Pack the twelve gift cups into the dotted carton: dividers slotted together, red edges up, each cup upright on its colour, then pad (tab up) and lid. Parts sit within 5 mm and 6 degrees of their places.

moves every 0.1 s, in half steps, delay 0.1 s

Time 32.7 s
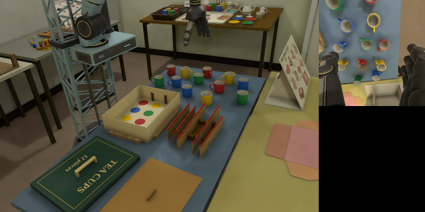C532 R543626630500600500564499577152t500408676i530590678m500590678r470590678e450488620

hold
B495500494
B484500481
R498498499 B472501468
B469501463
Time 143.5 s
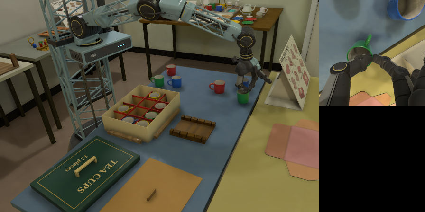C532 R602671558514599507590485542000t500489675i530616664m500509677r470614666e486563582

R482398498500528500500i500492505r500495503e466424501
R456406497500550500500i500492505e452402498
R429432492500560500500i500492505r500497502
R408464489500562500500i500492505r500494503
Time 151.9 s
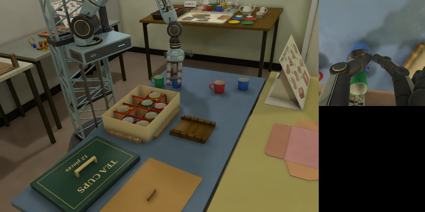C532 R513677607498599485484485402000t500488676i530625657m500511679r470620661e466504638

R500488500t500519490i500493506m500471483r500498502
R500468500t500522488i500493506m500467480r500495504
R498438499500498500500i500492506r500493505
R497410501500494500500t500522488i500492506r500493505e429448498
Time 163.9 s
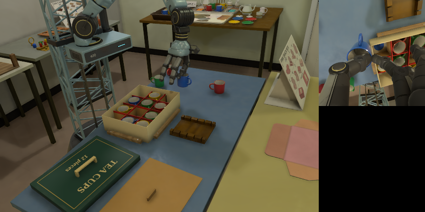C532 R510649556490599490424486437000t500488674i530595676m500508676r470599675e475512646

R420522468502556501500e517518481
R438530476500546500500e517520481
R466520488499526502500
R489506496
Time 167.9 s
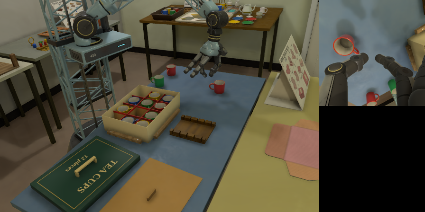C532 R559662583484598491413482453015t500480676i530623659m500518678r470623659e496542661

R529528514
hold
hold
hold
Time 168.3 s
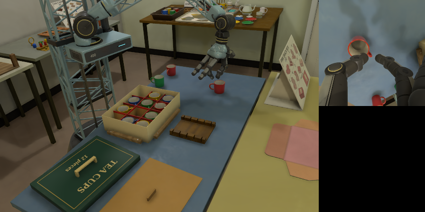C532 R564666586484598491414481452015t500479676i530623659m500518678r470623659e498546661

R503524497501500498500t500501500i500502498m500499500e508518501
R506546496m500497499r500501499
R505552498t500505498i500499500m500491497r500499501
R503538499t500502500i500502498m500498500r500502498
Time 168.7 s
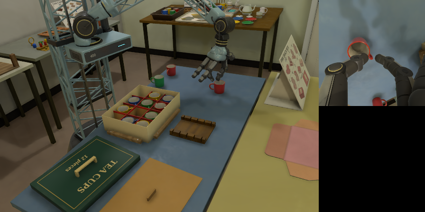C532 R565673585484598491414482452013t500480676i530622659m500516677r470623659e500551660

R499520497t500504500m500498501
R498510499m500499502
Rt500503501m500497501
Rt500504500m500495500
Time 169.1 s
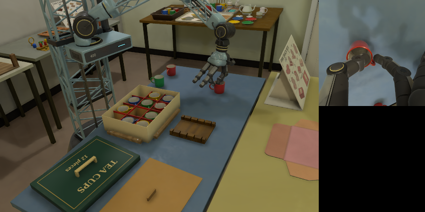C532 R565677585485598491414482452005t500484675i530621660m500513678r470622659e501553660

R500500500m500495500
Rt500505500m500496500
Rt500504499m500493497r500502498
Rt500512494i500499500m500480489r500499501
R500496500t500520489i500496503m500468480r500495504
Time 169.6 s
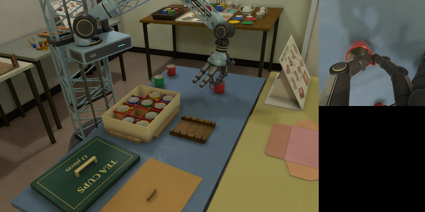C532 R565677585485598491414482452000t500487676i530621660m500509678r470622660e501552660

R500478500t500521488i500493505m500467479r500492506
R498452499t500521489i500495504m500467480r500491507
R498422499501496498500i500497502r500492506
R494400498501488498500i500499500r500492505
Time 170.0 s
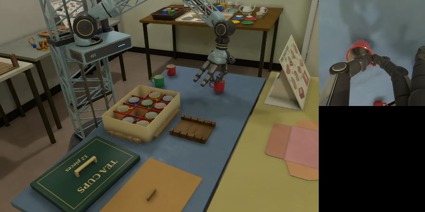C532 R565670585485598491414483452000t500489675i530610669m500508677r470613666e498547660

R476398496500468500500i500499501r500495503
R451412494499450502500i500496502r500496502e448414516
R423442490499442502500i500494503r500494503
R400472484500440500500
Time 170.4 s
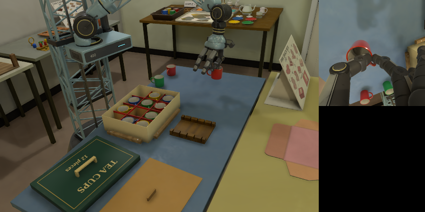C532 R558650584489599487431483430000t500489675i530607671m500508677r470606671e487528663

R388492480500440500500i500495503r500494503
R386498481499440502500i500494503r500494503
R389500485499440502500
R388500482499440502500r500496502
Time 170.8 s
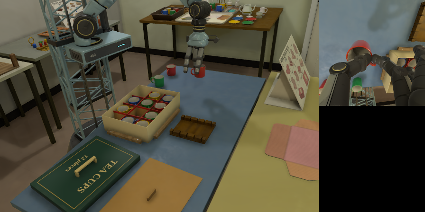C532 R535649580496598483469483407000t500489675i530599675m500508677r470598675e471509657

R386500481499442502500i500497501r500497501
R388502482500442500500
R391502483500442500500
R394500482499442502500
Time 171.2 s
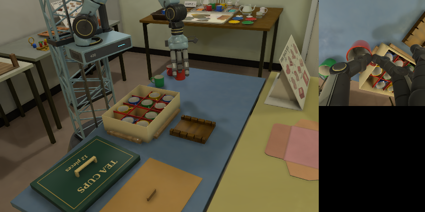C532 R511649576504598482513482402000t500489675i530595676m500508677r470595676e453494645

R403498485499448502500
R412500484502454501500e434468454
R418500486502456501500e445476464
R424504488499460502500e452482468
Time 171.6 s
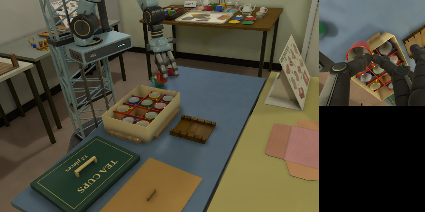C532 R490649572510598485548481414000t500489675i530595676m500508677r470595676e438487635

R428504488499462502500e456486470
R431508486502462501500e460490469
R438516489502464501500e472494465
R446524490500468500500e482500460
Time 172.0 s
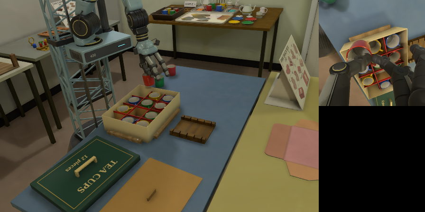C532 R475650570514598488571481432000t500489675i530595676m500508677r470595676e429484627

R460522492500474500500e488502466
R480512497e494502481
hold
hold
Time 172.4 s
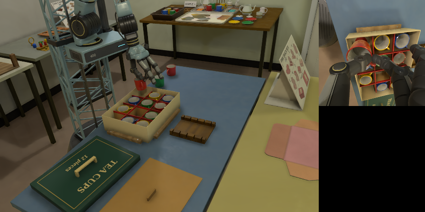C532 R468654569516598490580481443000t500489675i530595676m500508677r470595676e427484622

hold
R501516498
R503534499500498500500
R503548499
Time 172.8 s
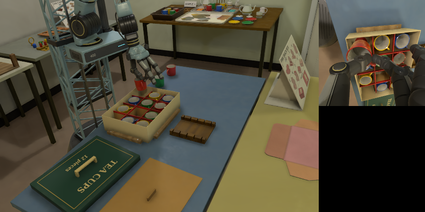C532 R469656569516598490580481443000t500489675i530595676m500508677r470595676e430486619

R500550500
R500552500500498500500
R500552500
R500544500
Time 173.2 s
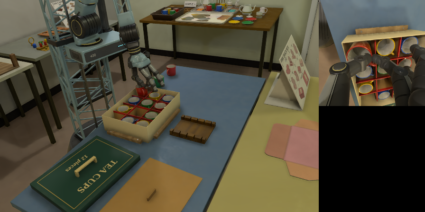C532 R469668569515598490581482444000t500489675i530595676m500508677r470595676e433492605

R498532499t500517492i500499500m500473486
R500518500t500507497i500499500m500489495
R500510500t500499500i500501500m500499500
Ri500501500m500501500
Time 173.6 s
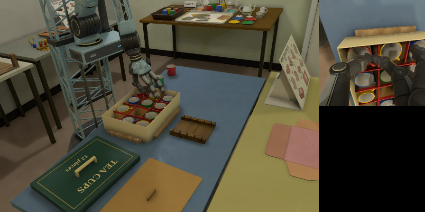C532 R469674569516598490581482444000t500488675i530594676m500508677r470595676e433495597

hold
Rt500500499m500501500
Rt500498499m500503500
Rm500504500
Rt500500499m500503500
